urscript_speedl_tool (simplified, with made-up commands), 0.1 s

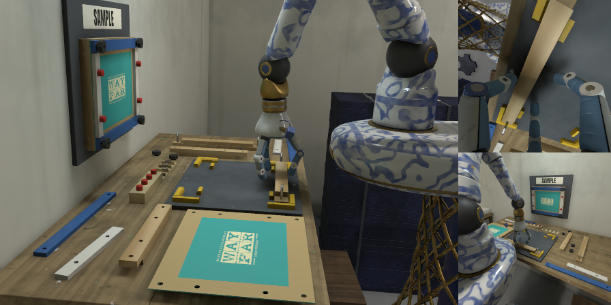R 122 335 1060, 6 100 2, -98 5 21, 66, tips 0 -42 146, 38 22 147, -33 19 147. Base. Camera 384, 1 27 96, 100 -3 0

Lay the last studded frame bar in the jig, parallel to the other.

speedl(in_tool([-0.177, 0.125, -0.040, -0.01, 0.13, 0.78]), a=5)
rq_move(147)
set_thumb([0.000, 0.000, 0.000])
set_index([-0.011, -0.004, 0.001])
set_middle([0.000, 0.000, 0.000])
set_base([0.000, 0.000, 0.00])
